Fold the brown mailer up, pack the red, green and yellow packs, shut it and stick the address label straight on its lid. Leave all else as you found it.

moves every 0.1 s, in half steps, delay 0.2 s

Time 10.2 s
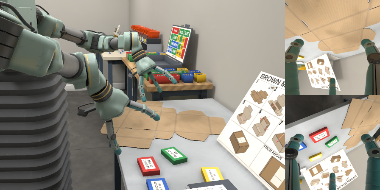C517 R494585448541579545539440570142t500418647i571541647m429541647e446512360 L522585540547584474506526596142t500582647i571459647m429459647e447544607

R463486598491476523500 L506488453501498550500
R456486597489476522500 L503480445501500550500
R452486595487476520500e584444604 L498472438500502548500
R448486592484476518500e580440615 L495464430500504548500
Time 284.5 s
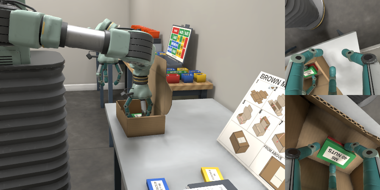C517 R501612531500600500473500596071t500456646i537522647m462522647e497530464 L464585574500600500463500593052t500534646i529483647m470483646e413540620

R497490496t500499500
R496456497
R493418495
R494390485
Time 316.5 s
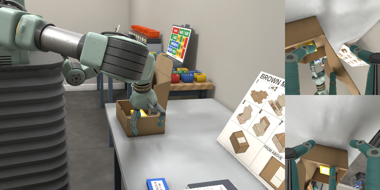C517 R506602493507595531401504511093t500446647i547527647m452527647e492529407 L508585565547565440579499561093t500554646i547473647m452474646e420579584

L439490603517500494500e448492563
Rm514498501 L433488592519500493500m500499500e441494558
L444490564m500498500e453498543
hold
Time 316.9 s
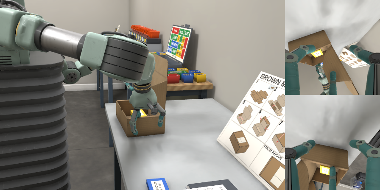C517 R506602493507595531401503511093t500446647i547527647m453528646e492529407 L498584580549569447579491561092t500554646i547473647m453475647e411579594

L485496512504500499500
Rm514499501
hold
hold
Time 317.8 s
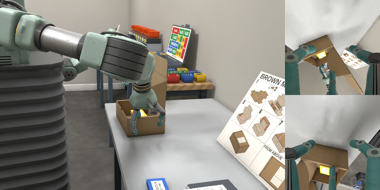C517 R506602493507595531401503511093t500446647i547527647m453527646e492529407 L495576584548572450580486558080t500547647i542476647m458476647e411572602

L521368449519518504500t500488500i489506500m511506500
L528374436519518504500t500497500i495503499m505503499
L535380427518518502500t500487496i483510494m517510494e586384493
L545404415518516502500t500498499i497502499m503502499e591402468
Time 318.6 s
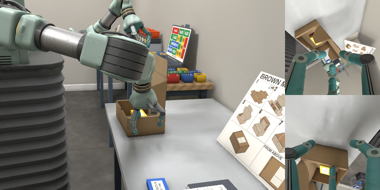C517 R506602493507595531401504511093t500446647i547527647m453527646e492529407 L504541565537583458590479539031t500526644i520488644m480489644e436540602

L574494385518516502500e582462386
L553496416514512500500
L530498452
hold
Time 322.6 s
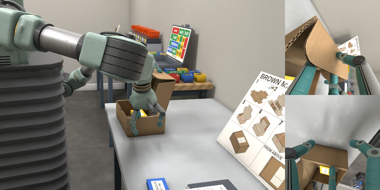C517 R506603493507595531401504512093t500446647i547527647m452527646e492530407 L519569543591536482539409512003t500518648i505502644m496502645e412590573

L499530504
L496528503t500473486i478509484m525510480
Rm517499501 L482516498500498514500t500485492i490502493m513503490e501504490
L463502493498496518500t500507498i513489502m487489500e506502483
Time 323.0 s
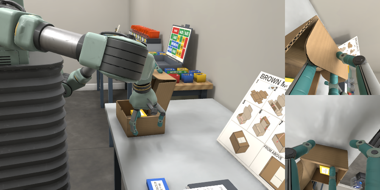C517 R506603493507595531401504512093t500446647i547527647m452527646e492530407 L519569543592536482538408512003t500518648i506502644m496502645e412590573

L448488489499496520500t500518499i529480503m474481502e511500478
L444472485499494520500t500521498i527481503m466477502
L442460486498494518500t500521499i523485502
L441452482498494518500t500512499m486491500
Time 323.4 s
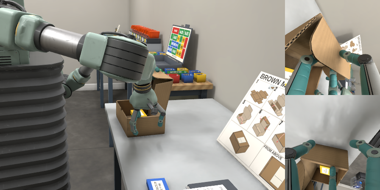C517 R506602493507595531401503512093t500446647i547527647m453528646e492529407 L512569542589543484545412513045t500535647i526487647m476487647e412591570

L449448483501490524500t500503500e562464484
L457442483504484532500t500498500m499499500e589438490
Rm516498501 L468442488507482535500e602420497
L475444491507482535500t500498500e602410507
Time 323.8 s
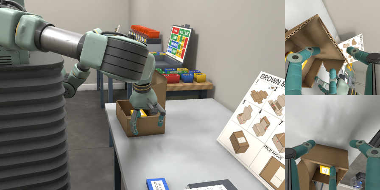C517 R506602493507595531401504512093t500446647i547527647m453528646e492529407 L504562539584554488555418516071t500545646i537479647m462479647e420587568

L481448494506482533500e596392538
L500444500509484535500e598348582
L521440507511482537500e595300610
L540440515510482543500e586274600
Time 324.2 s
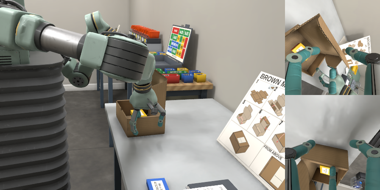C517 R506602493507595531401503512093t500446647i547527647m453528647e492529407 L500554537573568497568429519070t500543646i537479647m462479647e436571572

Rm516497500 L553444519508480547500e571280563
L566462524507482550500e555320519
L578486524507484550500e544372482
L565502518505490538500e531422472
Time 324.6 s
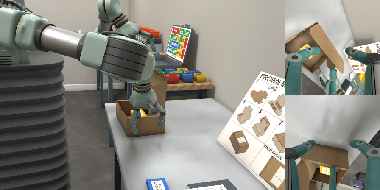C517 R506602493507595531401503512093t500446647i547527647m453527646e492529407 L508547539554584508581446523070t500543646i537479647m462479647e448537585

L540506511503494522500
Rm515497501
hold
hold
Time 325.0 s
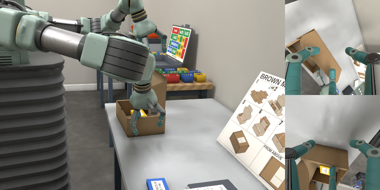C517 R506603493507595531401503511093t500446647i547527647m453528646e492529407 L516547542539591512588460526070t500543646i537479647m462479647e452526582

hold
L490512497498502502500e499500504
L481524494497502506500e494500513
L471534494497502508500
L467540492
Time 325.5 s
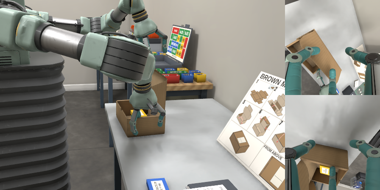C517 R506603493507595531401503511093t500446647i547527647m453527646e492529407 L515549541538592511588461525070t500543646i537479647m462479647e452526583

L467544492499500508500
L471546494497500510500
L479550495494500517500
L488554498493500523500
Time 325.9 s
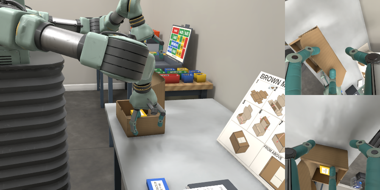C517 R506602493507595531401504511093t500446647i547527647m453527646e492529407 L510554540535593510590464525070t500543646i537479647m463479646e450528585

L496558501493500525500i500499499
L504558501495500521500m500499500
L510558503i500498500
L513554504e497552478
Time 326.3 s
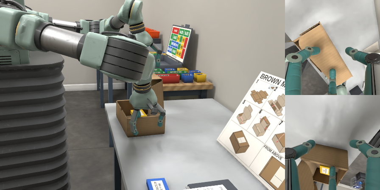C517 R506602493507595531401504511093t500446647i547527647m453527646e492529407 L508563540524597507593475526070t500543646i537479646m462479646e450532584

L511540505m500499501e496546482
hold
L503510504
hold
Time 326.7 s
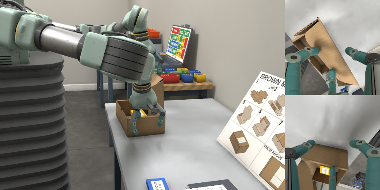C517 R506603493507595531401504511093t500446647i547527647m453527646e492529407 L510570540520598505594480527071t500543646i537477646m463478646e450538581

hold
Li500501500
L498500500
Rm516497501 L488502498m500501500
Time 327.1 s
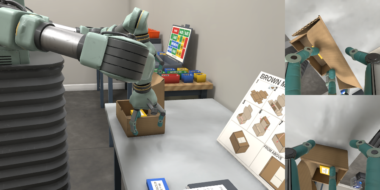C517 R506603493507595531401503511093t500446647i547527647m453527646e492529407 L510571540520598505594480527071t500543646i537478646m463477647e450538581

L475504495
L465508493
L463512493m500501500
L460516491
L462518491m500501500
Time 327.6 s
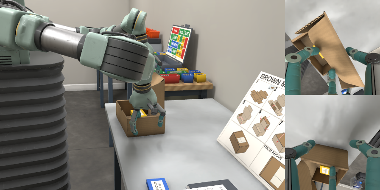C517 R506602493507595531401503511093t500446647i547527647m453527646e492529407 L507572539520598506594479527071t500543646i537478646m463478647e449539584

L460524491
L458530489
L456536490501500494500
R497512494 L456540488504500485500t500498500
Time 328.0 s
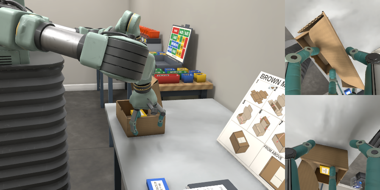C517 R506602493507595531401503511093t500446647i547527647m453527646e492529407 L501575538520598506594479527071t500545646i537478646m462479647e447540586

R497490494 L456544490507500475500t500497500i497502500m504502500e469562510
R499464492 L458546489510500468500t500493500i492505499m508505499e464572505
R505436477 L460550489510500466500t500490499i489507498m511507498
R511420462 L462550491509500464500t500491499i492506498m509506498
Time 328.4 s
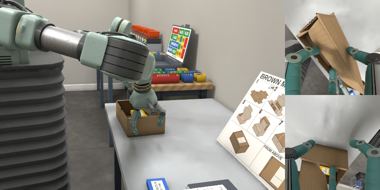C517 R506602492507595530401503511093t500446647i547527647m453527648e493528407 L495581536528596508592470526071t500545646i537478646m463478647e443548588

R509432464m497500499 L465552493508500467500t500496499i498503499m502502499
R503460477m488502499 L469550494508500471500t500499500i503500501m498499501
Rm487502499 L475544495t500501500i505499501m495498501
L481536496i505499501m495498501
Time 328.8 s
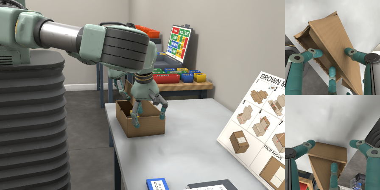C517 R507592487508596527401505511085t500446647i547527647m465525647e491522403 L490589534546588513585453524056t500541646i529482645m471483645e436560588

Rm495501500 L490524499t500501500i504499500m496499500
Li504500500m497499500
Li503500500m497499500
hold
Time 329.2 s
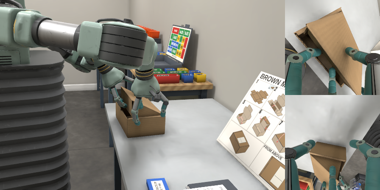C517 R508591487507596527401505511092t500446647i547527647m454527647e491521403 L487594534551585514582447523065t500544646i533479646m467480646e433565587

L498500502t500500501
hold
R498496500500502500500t500504500i497498500m503498500
R501492496500514500500t500512500i490494500m510494500 L494500499499500504500i503500501m498500501
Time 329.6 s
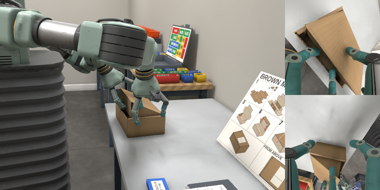C517 R508591487507596527401505511093t500446647i547527647m453527647e491521403 L487595534551585514582447523068t500545647i535478646m465479646e432565587

R502488488500530502500t500512500 L489500493497498508500t500500499i504500501m497499501
R506484483500542502500t500512500i490494500m510494500 L483500490496498513500i504499500m496499500
R505482479500548502500t500512500i489494500m511494500 L480502488496498515500i504500500m497499500e511494492
R507480479500550502500t500512500i489494500m511494500 L478506489496500515500t500498500m497499500e505500493
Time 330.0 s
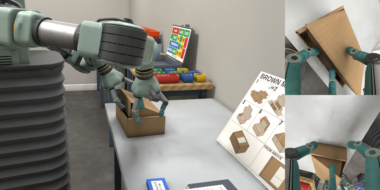C517 R508590485510596526403504523070t500458647i538521647m462521647e491520402 L486595533548587514583450524074t500548647i537477647m463477647e433564587

R507480479500552502500t500512500i489494500m511494500 L477510491496500515500t500496500m498500500
R505480479500552502500t500503499i496498499m504498499 L477516493496500513500i497502500m503503500
R506482481498552502500t500506498i492495497m508495497 L479522495496500513500t500493500i492505499m509505499
R508482481501550504500t500501499i498499499m502499499 L483526496497500510500
